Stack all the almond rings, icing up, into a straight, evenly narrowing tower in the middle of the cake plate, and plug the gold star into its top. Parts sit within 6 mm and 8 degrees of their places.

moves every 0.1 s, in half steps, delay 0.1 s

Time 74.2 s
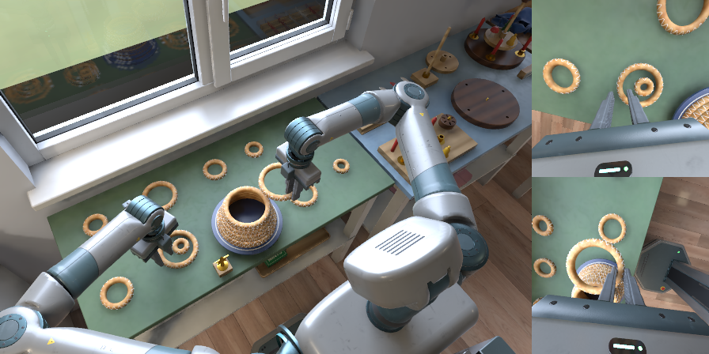C556 R526740394500600500561500420017e598686436 L437769357500600500554500584030e399685283

R392506420499500502497
R411516432499500502497
R440526453
R469528474501500503497
R489518491501500503497
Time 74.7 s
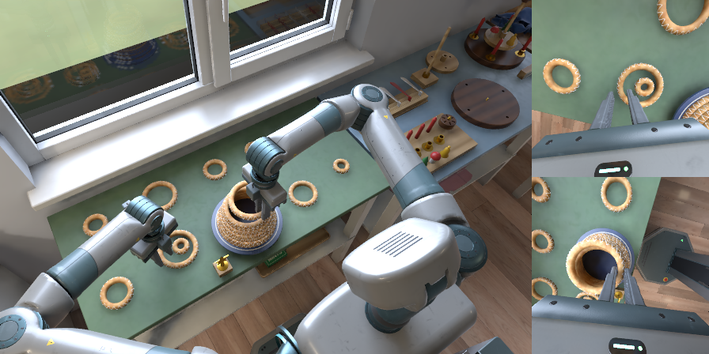C556 R506742379501600500561499421017e572686431 L437769356500600500554500584030e399685282

R498508496501500503497
hold
hold
R503498499
hold
hold
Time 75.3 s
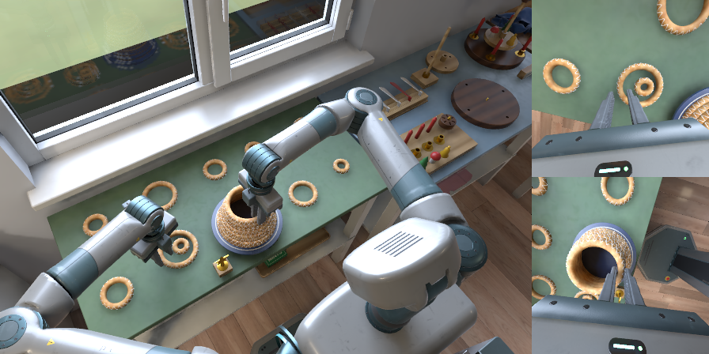C556 R504745378500600500561500420017e570688430 L437769357500600500554500584030e399685282

R504498500
R506498502
hold
hold
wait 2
R500498500498500499500 L503510499500500500497
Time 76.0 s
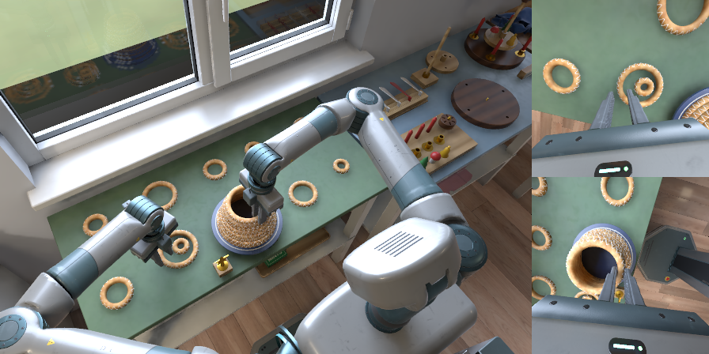C556 R504745378500600500561500420017e571688430 L437769357500600500554500584030e399685282

R500500500497500498500 L503524499
R499504497 L503538499501500498497
R501506498 L503544499
R501506498 L503538499
R503502499 L503530499500500500500
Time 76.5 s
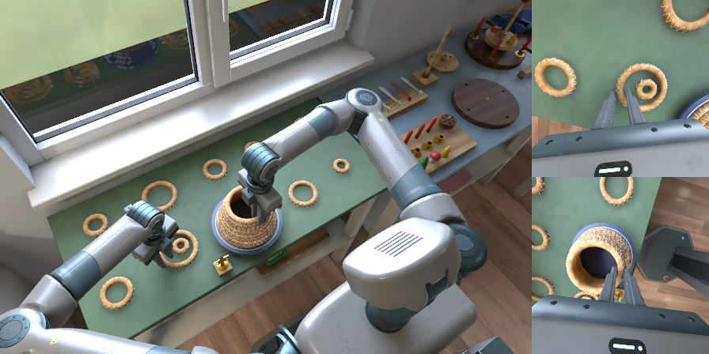C556 R504746378501600499561498420017e571688430 L437775357501600500554499584024e399688283

L503518499
L503510499
hold
hold
hold
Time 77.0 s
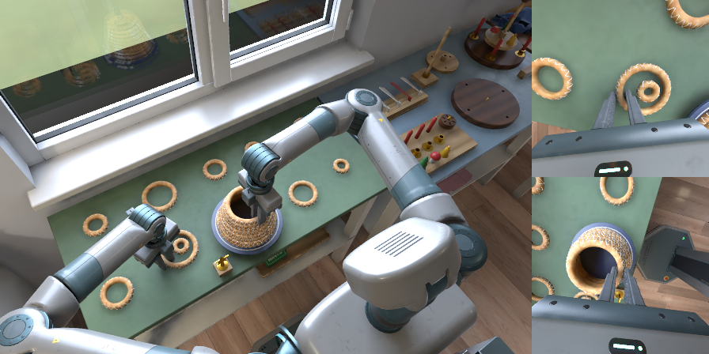C556 R504746378501600499561499420017e571689430 L437779357501600500554500584024e399690283

R503498499500500500514 L503498499500500500497
L503498499500500500497
L503498499500500500497
hold
L502498501500500500497
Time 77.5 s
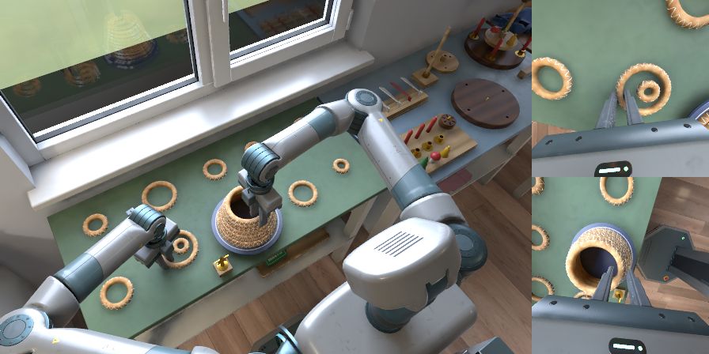C556 R504746378501600499561498420031e571689430 L437779357501600500554500584019e399690283

hold
L503498499500500500497
L503498499500500500497
R503490499 L503490499500500500497
R503476499 L501476498500500500497
R507458511500498500500 L506448502502500501497
R516446531500492500500 L514416504502500501497
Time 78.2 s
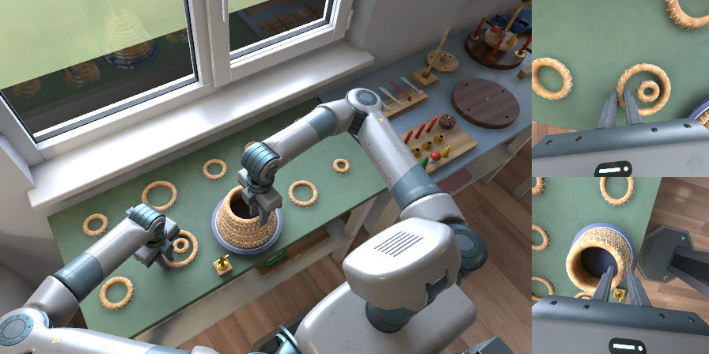C556 R504745378501600499561498420031e571688430 L437778357501600500554500584017e399690283

R527454562500486500540 L525390509500500500497
R540476594500478500540 L536376514499500502497e508438529
R549500617500472500540 L549372519499500502497e512432541
R554518627502470501540 L559374523500500500497e516430546
R555526630502468501540 L573384527500500500497
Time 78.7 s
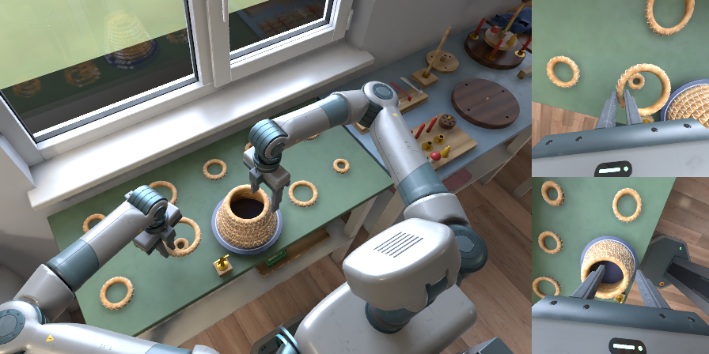C556 R509738392501600498569498428072e582685433 L442757359500600500554500584017e399680286

R555530630502468501520 L586400533498500499497
R554530631502468501500 L602422541498500499497
R554534631502468501500 L615444547498500499497
R554534631502466501500e574514502 L622466551500500500497e550468612
R555532630503466499500 L626482552500500500497e558476617
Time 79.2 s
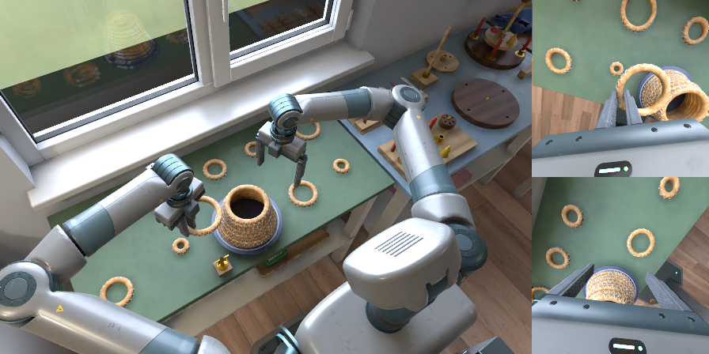C556 R520744419500600499583499445122e602690436 L459738366500600500554500584017e405668301

R555532630503466499500 L627496550500500500497e564482616
R553532629502468501500 L625506549501500498497e569492612
R552532630502468501500 L605516540501500498497
R552532630502468501500 L570526528501500498497
R553530629503468499500 L537526512501500498497
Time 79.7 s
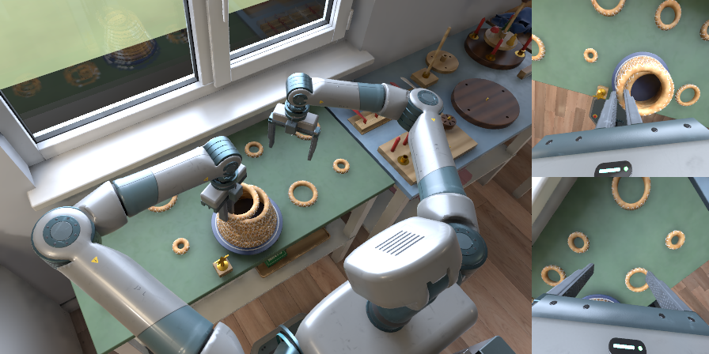C556 R530751446501600499594499466122e614692435 L484738377500600499554501584017e418664324

R552530628504468500500 L515518502
R552530628504468500500
R552532628502466501500
R550536626502468501500
R548540623503470499500
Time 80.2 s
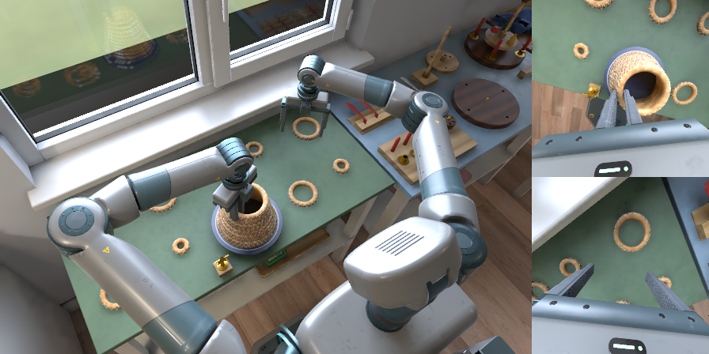C556 R541758473500600499599500488122e617694435 L489741379501600500554500584017e421666328

R538544600504476500500
R525544565504484500500
R513536532 L499498497
R502522511
hold
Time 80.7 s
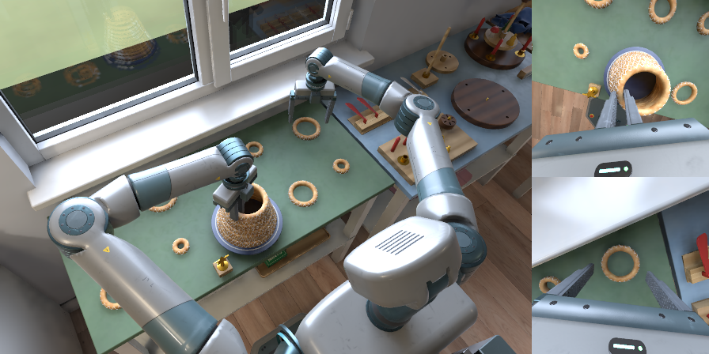C556 R549767491500600499600500504122e613697435 L489741379500600500554500584017e421666328

hold
hold
hold
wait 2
R496496495 L498498496
hold
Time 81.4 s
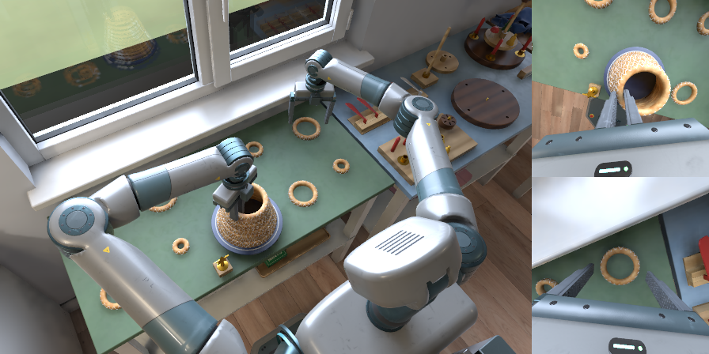C556 R549769492500600500600500504122e613698435 L489741379500600500554500584017e421667328

R496496495
hold
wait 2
L500502496499500502500
L500504496
L500506496
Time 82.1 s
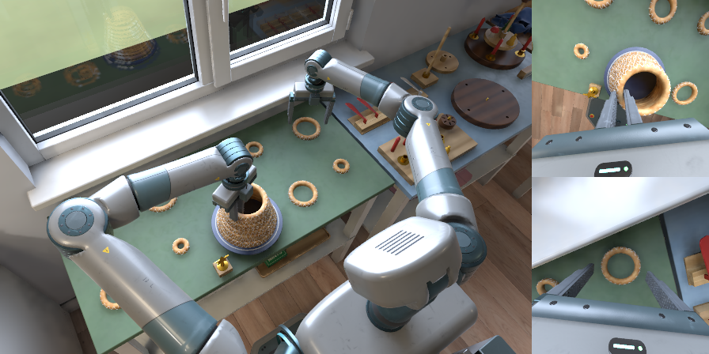C556 R548769492500600500600500504122e613698435 L489741379500600500554500584017e421667328

L500508496
hold
hold
hold
L499500497499500502514
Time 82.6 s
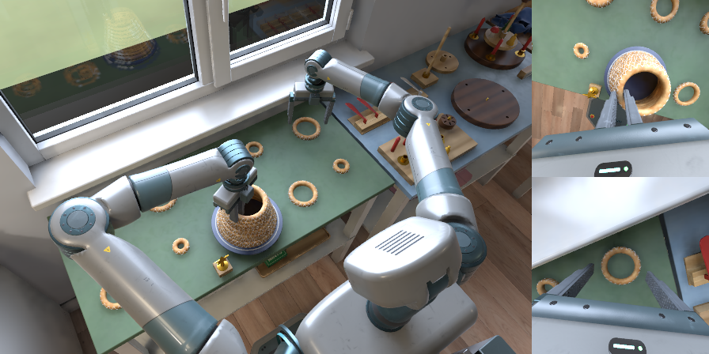C556 R548769492500600500600500504122e613698435 L489743378500600499554501584017e421667329

hold
hold
hold
L499494497
L499480497
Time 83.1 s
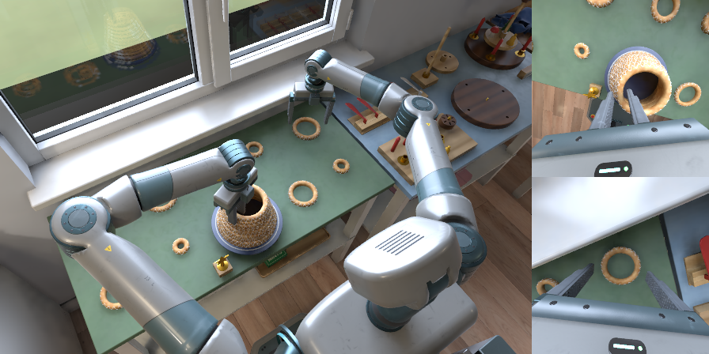C556 R548769492500600500600500504122e613698435 L489743378499600499554502584031e421667329

L496462500
L475450510
L448448526501502498540
L417470542501500498540
L392496555501500498540e474514470
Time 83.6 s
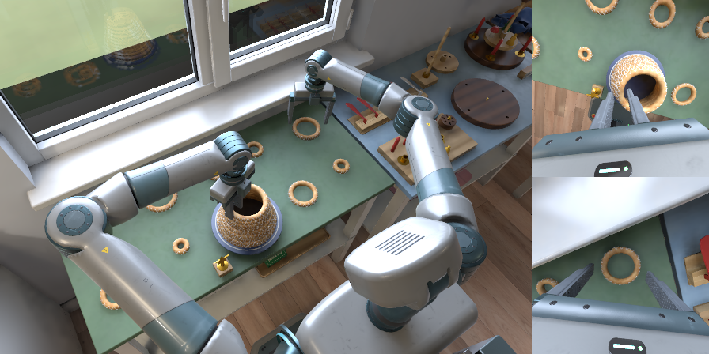C556 R548769492500600500600500504122e613698435 L486736380499600499554502584043e420664327

L379524560500500500540
L373542562502500501540
L375556563502500501517
L376562561
L379568560
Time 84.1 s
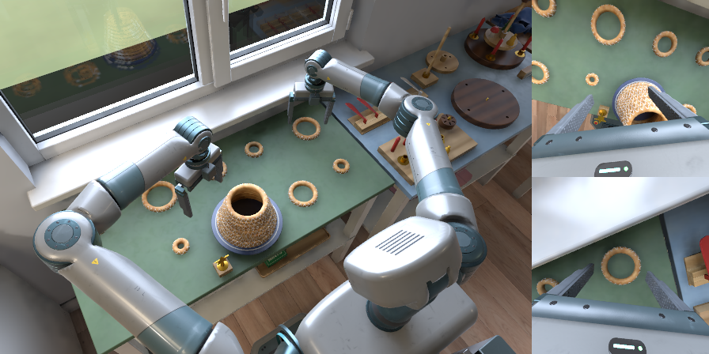C556 R548769492500600500600500504122e613698435 L462740393500600499554501584128e415669322

L380570562503500502500
L382570560
L382572560
L385574558
L396578552
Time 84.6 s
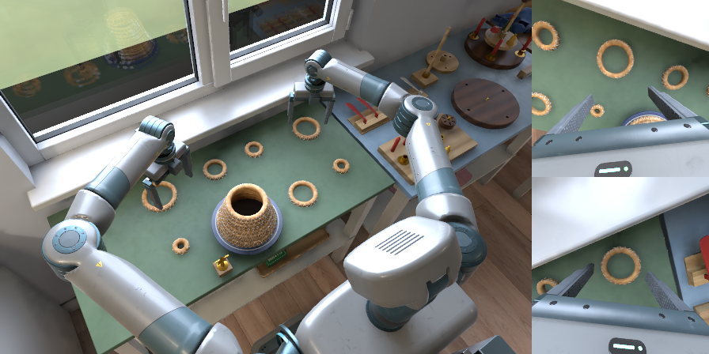C556 R548769492500600500600500504122e613698435 L438754405501600499554500584128e415680324

L423572539
L454562523
L479538510503502502500
L493520503e506510509
hold
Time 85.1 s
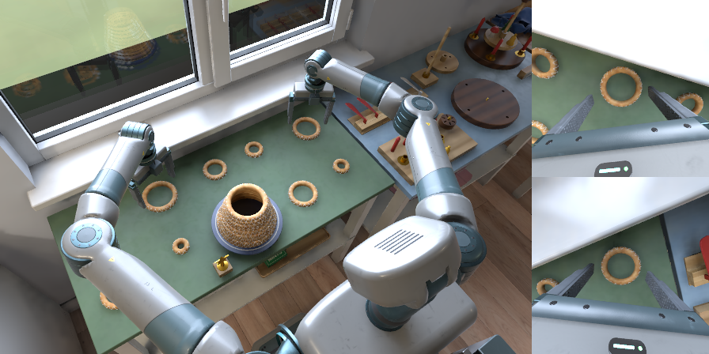C556 R548769492500600500600500504122e613698435 L423768413500600499554500584128e418689328

hold
hold
hold
L503510499500498500497
L503524499
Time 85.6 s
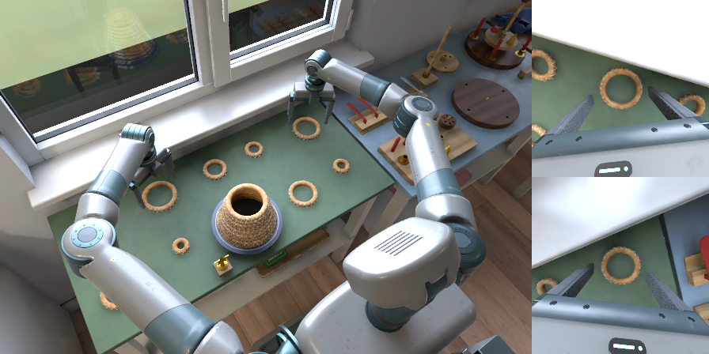C556 R548769492500600500600500504122e613698435 L423769413500600500555500584128e418688328

L502538501498498499497
L502544501
L500540500500498500497
L501532498
L499520497
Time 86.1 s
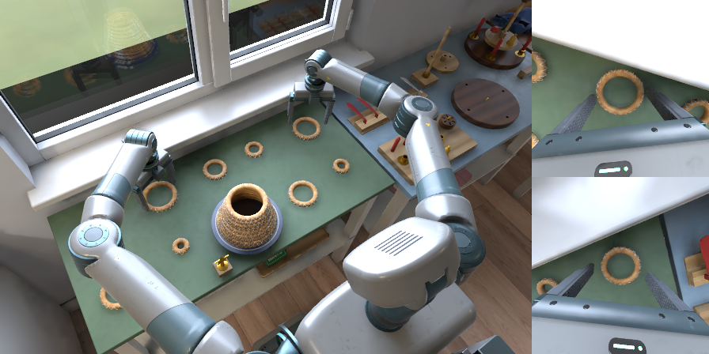C556 R548769492500600500600500504122e613698435 L423777414500600500553500585119e420692330

hold
hold
L501500498
L501500498500500500497
hold
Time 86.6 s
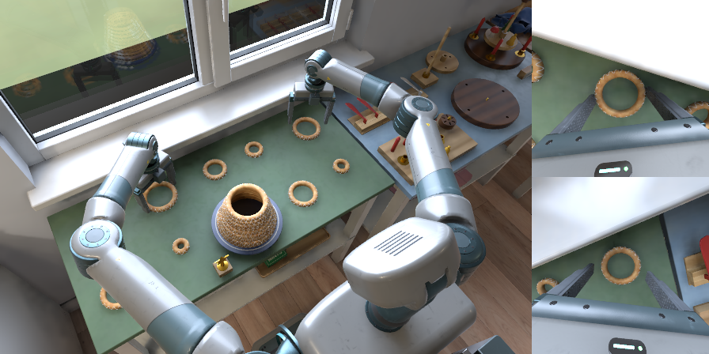C556 R548769492500600500600500504122e613698435 L423779414500600500553500585119e420694330

L499498497500500500497
hold
L502490497500500500497
L502476497500500500497
L516450494501500498497
L536424485
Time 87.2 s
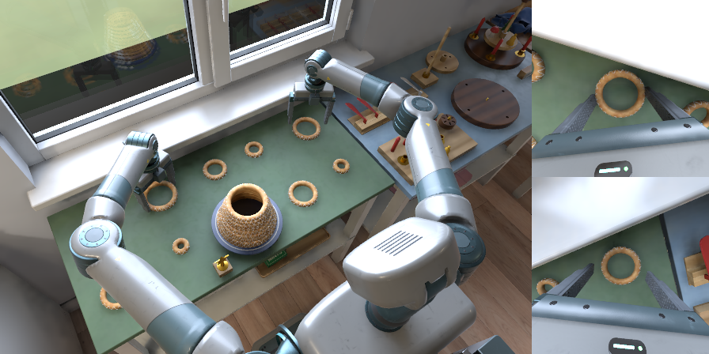C556 R548769492500600500600500504122e613698435 L423777414500600500553500585114e420693330

L560404476500500500497
L578396471
L589394469
L592396466
L594398465
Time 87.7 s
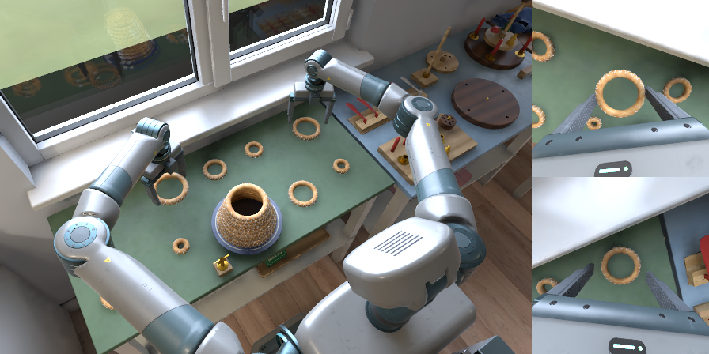C556 R548769492500600500600500504122e613698435 L437758410500600500553500585114e417683327

L597402462e508440503
L605408462
L611416459
L617430458
L622444457
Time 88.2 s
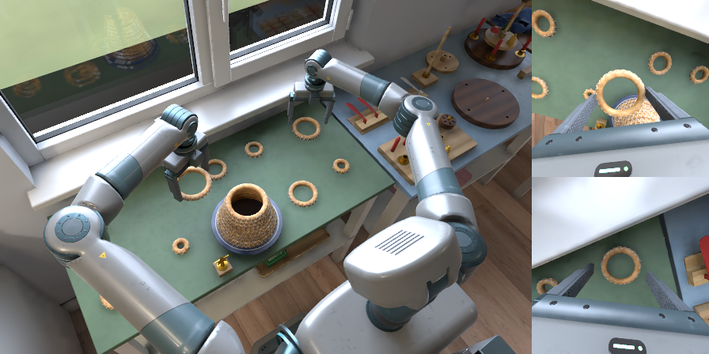C556 R548769492500600500600500504122e613698435 L457739402500600500553500585114e418671326

L629458454
L632474453
L632490453e536478537
L629504454
L607516459
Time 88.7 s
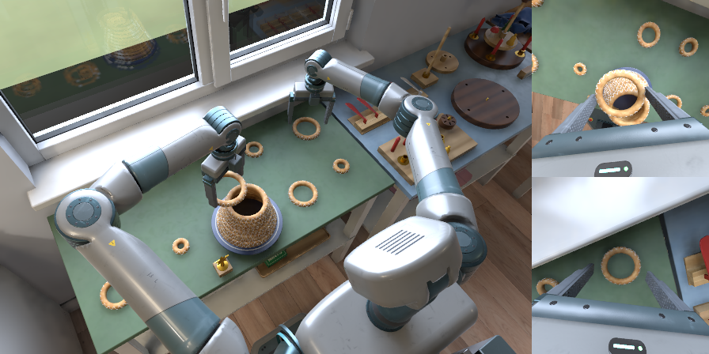C556 R548769492500600500600500504122e613698435 L484733394500600500553500585114e424664332

L573526471
L540526482
hold
L506508494501502498500
hold
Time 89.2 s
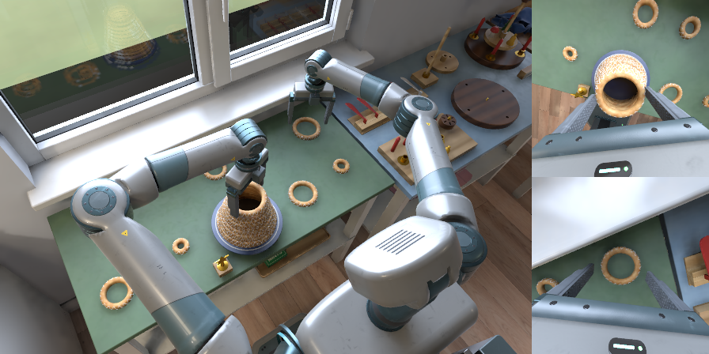C556 R548769492500600500600500504122e613698435 L496738390500600500553500585114e429664337

hold
hold
R501510498500500500497 L498500499
R501524498 L497502498
R501538498500500500497 L497504498
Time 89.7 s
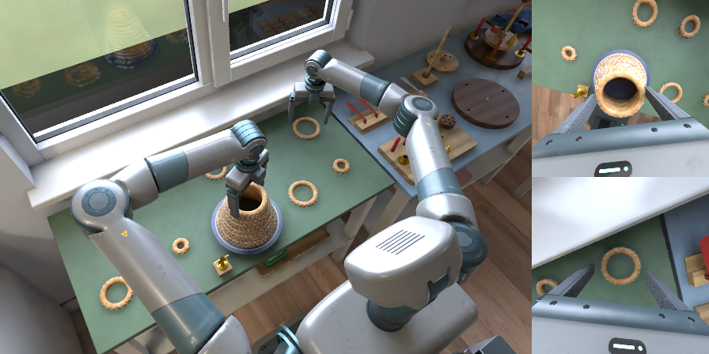C556 R548770492500600500600500504119e613698435 L496738389500600500554500584114e429665337

R501544498 L498506499
R501538498500500500497
R499528497 L499502497
R499518497
R499510497
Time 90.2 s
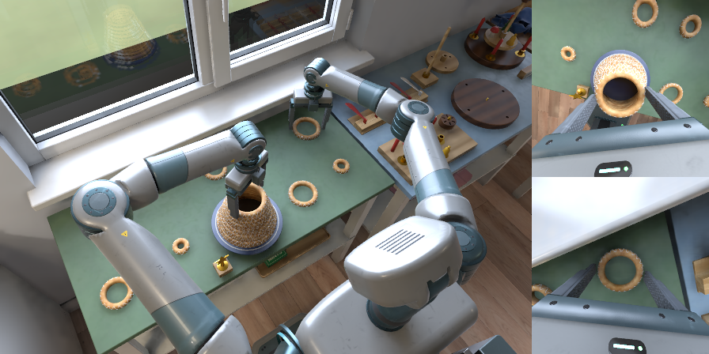C556 R548778492500600500600500504113e612702435 L496739390500600500554500584114e429665337

hold
hold
R499498497500500500497
L499498497500500500513
R499498497500500500497
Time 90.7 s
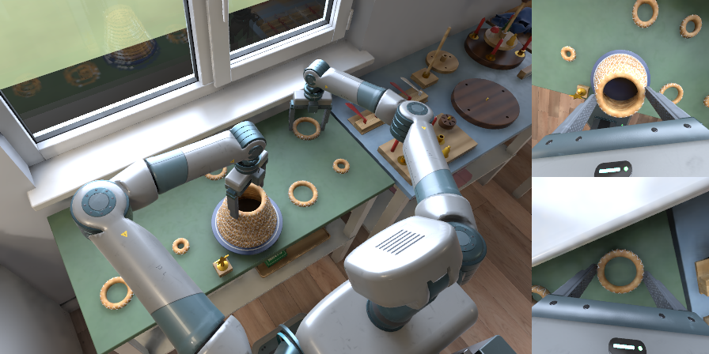C556 R548779492500600500600500504110e611703435 L496739390500600500554500584114e429665337

hold
R499496497500500500497
hold
R499496497500500500497
R499488497500500500497 L499490497
R499474494 L499474497
R491454480500500500497 L489458491
R478432453 L467448477
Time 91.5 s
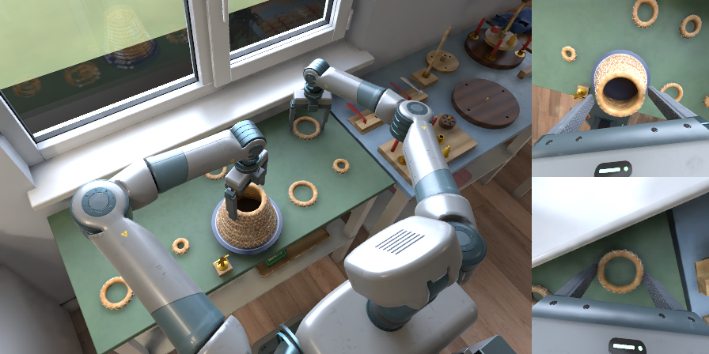C556 R548778492500600499600500504106e611702435 L496738390500600500554500584127e429665337

R463420427 L439452459500500500497
R455416407 L408468439
R449418397501500498497 L390484428500500500497e423500397
R445420392 L380496424
R445422392 L377506422500500500497
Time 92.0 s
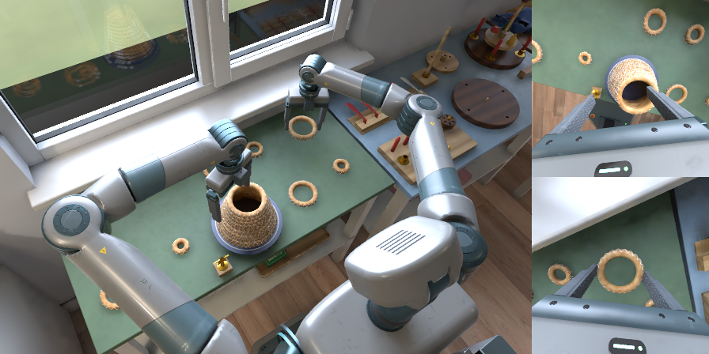C556 R541763479500600500600500504106e615696435 L483730382500600500554500584122e419662325

R447422390 L378516420
R445422389 L380528421499500502497
R443424388 L381536422e445536378
R443428388 L383544423499500502497e454536378
R444432386497500501500e454468502 L385550424
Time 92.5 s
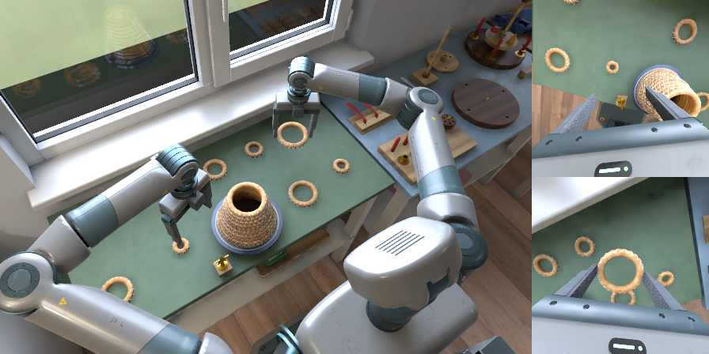C556 R530748457500600501600500504106e612690436 L458734366500600501554499584116e405667299

R442434385e445468501 L388554427500500500497
R444438384e439464499 L388558427
R443446381e436464497 L390560428499500502496
R441452380e431448494 L390562428
R441460377e425446491 L390564430
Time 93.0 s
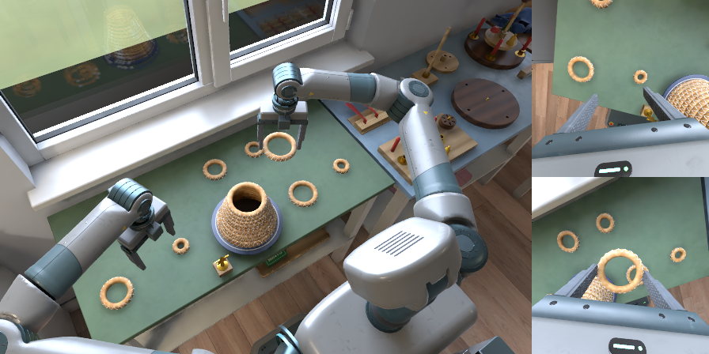C556 R518735433500600500600500504106e602683436 L434746351501600501554499584106e398676274

R439468376 L392564431
R440480374 L395568431
R440488374 L400572434
R440498374 L419570449
R441506380 L449562465
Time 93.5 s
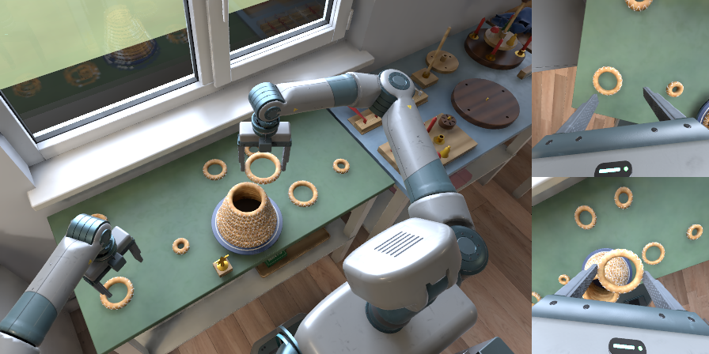C556 R505729408500600500600500504106e585675433 L412760338501600500554500584106e398683254

R453516399 L473546483
R468526430
R484526462
R496518483
hold
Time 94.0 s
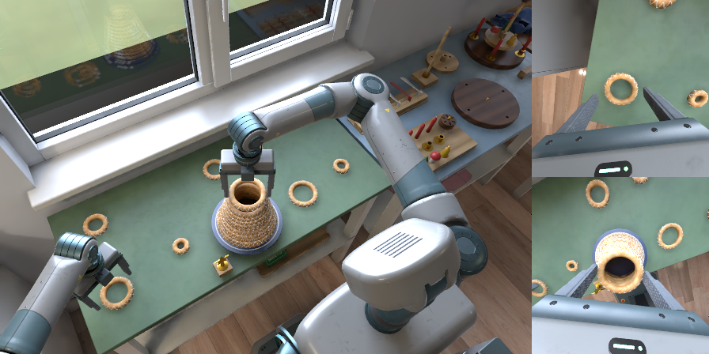C556 R496733390500600500600500504106e570675429 L405769333500600500554500584106e398687250

hold
R501500498
hold
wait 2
R504498500
R506498502 L504496500
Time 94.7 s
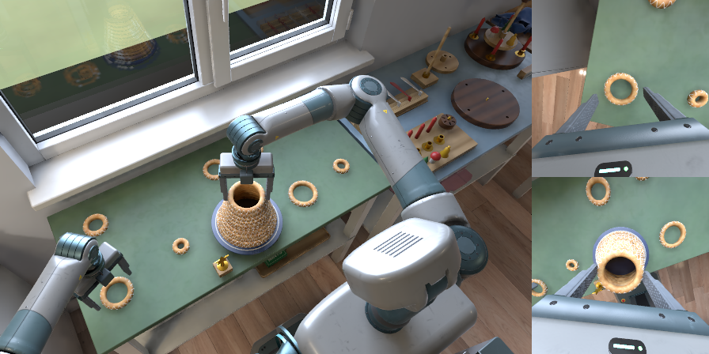C556 R495734389500600500600500504106e570676429 L405769333500600500554500584106e398687249

hold
hold
R504498500
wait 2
R503502499
R501504498
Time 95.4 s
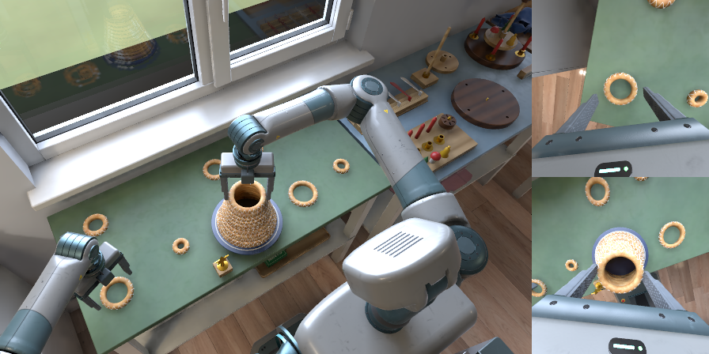C556 R496734390500600500600500504106e570676430 L405769333500600500554500584106e398687250

R501506498
R501506498
R503506499
hold
hold
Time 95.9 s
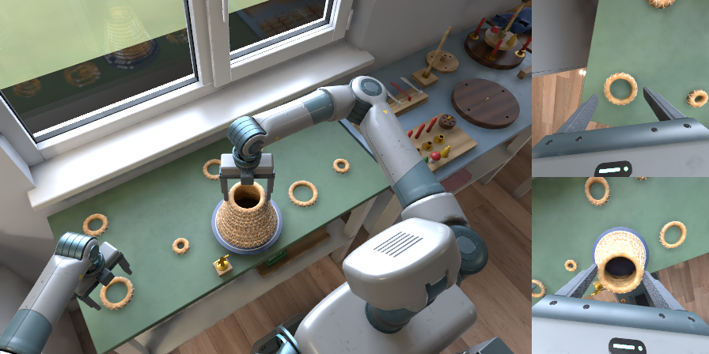C556 R496736389500600500600500504106e570677430 L405769333500600500554500584106e398687250

R503498499500500500513
hold
hold
hold
R503496499
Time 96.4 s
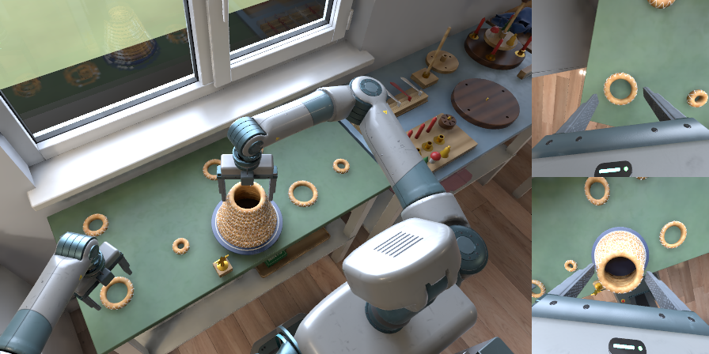C556 R496736389500600500600500504119e570678430 L405769333500600500554500584106e398687250

R503482499
R505468503
R514452519
R529448540500500500497
R548458571
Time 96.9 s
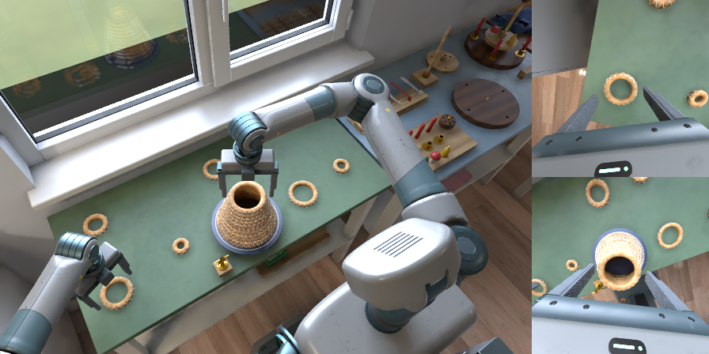C556 R497731391500600500600500504117e571675430 L405769333500600500554500584106e398687250

R566478594
R581504601e603510525
R590528597
R596552580 L503498499
R598572562 L503498499
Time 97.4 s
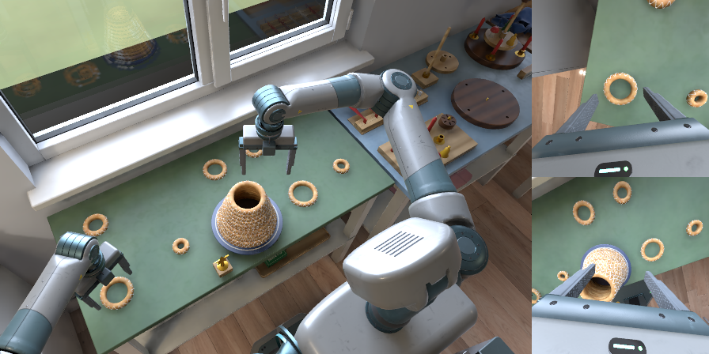C556 R510730409500600499600500504116e589675434 L405769333500600500554500584106e398687250

R597588545
R597598531502500501500
R596604521
R592606516
R585608511e587554489
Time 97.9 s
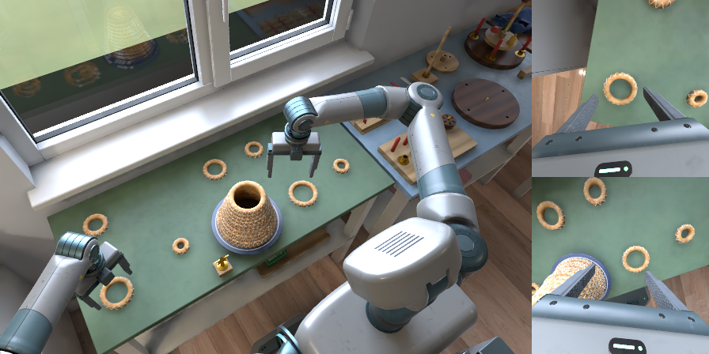C556 R530749418500600500600500504116e611687436 L405769333500600500554500584106e398687250

R575606509
R555590507
R534566503
R516538501
R506518499
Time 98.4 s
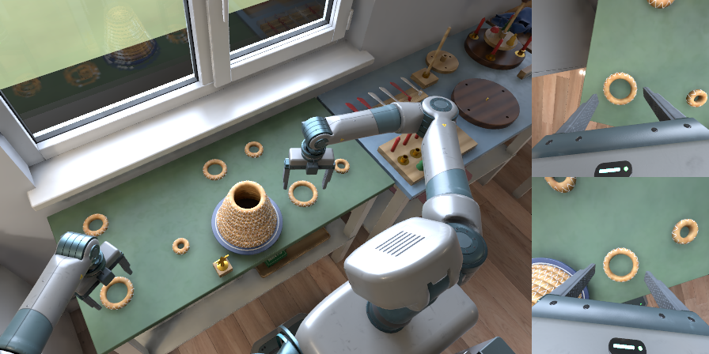C556 R542767420500600500600500504116e626696434 L405769333500600500554500584106e398687250

hold
hold
hold
R502512501500500500497
R502526501
R502538501500500500497
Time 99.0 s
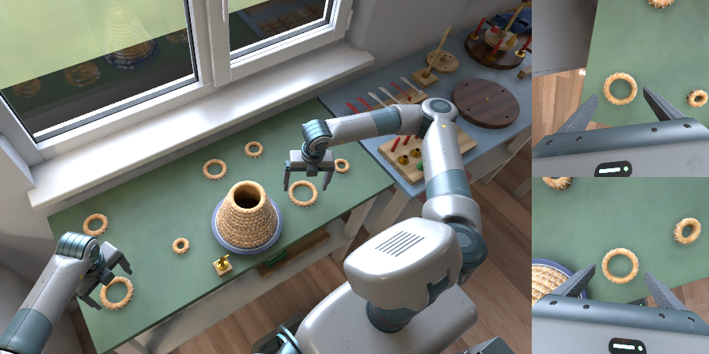C556 R542769420500600500600500504113e626698433 L405769333500600500554500584106e398687250

R500544500
R501540498500500500497
R501532498
R501520498500500500496
R501510498
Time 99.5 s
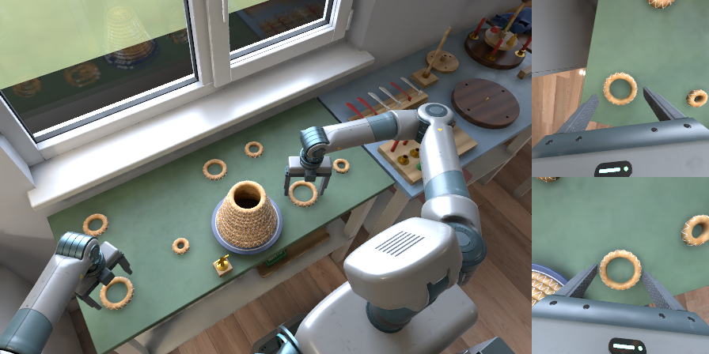C556 R542777420500600500600500504107e626702433 L405769333500600500554500584106e398687250

hold
hold
R503500499500500500497
hold
R503498499500500500497
